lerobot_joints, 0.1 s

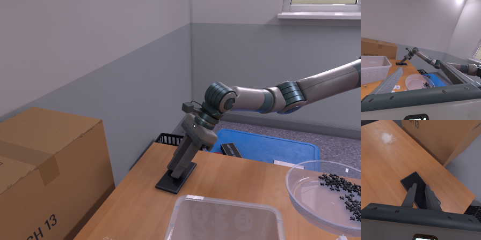R joints 71 17 -36 51 32 -77 -162, 941 -295 26, 58 -4 -82, -6 -100 0, 30. L joints 50 35 0 96 -66 84 -10, 628 235 292, 18 -98 -7, -89 -20 40, 128. Torso joints 458. Camera 1175 311 545, -35 -81 -47, -91 41 -4
{"right_j1.pos": 71.2, "right_j2.pos": 17.5, "right_j3.pos": -36.2, "right_j4.pos": 50.5, "right_j5.pos": 31.9, "right_j6.pos": -76.8, "right_j7.pos": -161.9, "right_grip.pos": 23, "left_j1.pos": 50.1, "left_j2.pos": 35.2, "left_j3.pos": 0.1, "left_j4.pos": 95.5, "left_j5.pos": -66.0, "left_j6.pos": 84.1, "left_j7.pos": -10.5, "left_grip.pos": 100, "t1.pos": 457.7}

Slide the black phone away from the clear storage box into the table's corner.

{"right_j1.pos": 71.1, "right_j2.pos": 19.9, "right_j3.pos": -35.8, "right_j4.pos": 49.6, "right_j5.pos": 32.0, "right_j6.pos": -76.1, "right_j7.pos": -162.5, "right_grip.pos": 23, "left_j1.pos": 50.1, "left_j2.pos": 35.2, "left_j3.pos": 0.0, "left_j4.pos": 95.4, "left_j5.pos": -66.0, "left_j6.pos": 84.1, "left_j7.pos": -10.5, "left_grip.pos": 100, "t1.pos": 457.5}
